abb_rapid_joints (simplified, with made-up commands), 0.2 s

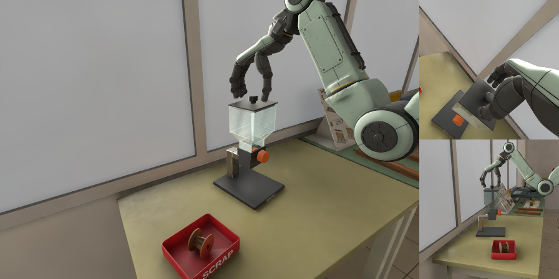R joints -4 36 106 12 -107 -13, 692 108 1106, 0 0 -100, 91 42 0, 70, tips 19 12 149, 27 103 150, 6 99 149, -16 100 145. Torso joints 677. Base. Camera 140 484 1260, 84 -36 -41, -41 -91 -5
MoveAbsJ [-4.4,36.4,106.4,12.5,-107.1,-12.7], v10, fine, tool0;
g_MoveTo 70.3;
Set_thumb [19.4,11.5,148.8];
Set_index [27.1,103.0,150.2];
Set_middle [5.6,98.9,149.4];
Set_ring [-16.0,100.2,145.3];
Set_torso [676.9];
Set_base [0.0,0.0,0.0];

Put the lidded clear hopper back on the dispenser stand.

g_MoveTo 67.3;
Set_thumb [19.4,16.4,148.8];
Set_index [27.1,100.6,149.7];
Set_middle [5.6,97.8,149.9];
Set_ring [-16.1,99.9,145.3];
Set_base [-0.1,0.0,0.0];
